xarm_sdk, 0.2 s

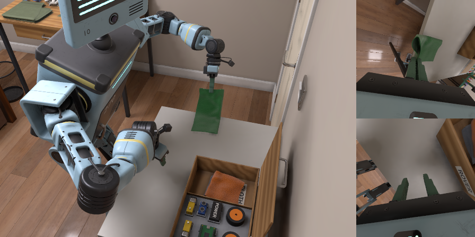R 320 -130 116, 8 25 -97, 94 -34 0, 40. L 422 359 102, 6 -47 -88, 10 -88 47, 3. Base. Camera 642 -878 1096, -22 69 -69, 96 29 -2
right.set_servo_cartesian([319.7, -129.9, 115.6, -179.8, -15.1, 70.4])
right.set_gripper_position(309)
left.set_servo_cartesian([421.7, 358.6, 102.5, 151.9, -0.6, 6.7])
left.set_gripper_position(22)
base.move(0.0, 0.0, 0.0)

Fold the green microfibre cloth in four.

right.set_servo_cartesian([319.8, -130.0, 115.6, -179.8, -15.1, 70.4])
left.set_servo_cartesian([422.2, 351.4, 107.6, 158.2, -0.4, 6.6])
left.set_gripper_position(0)
base.move(0.0, 0.1, 0.0)
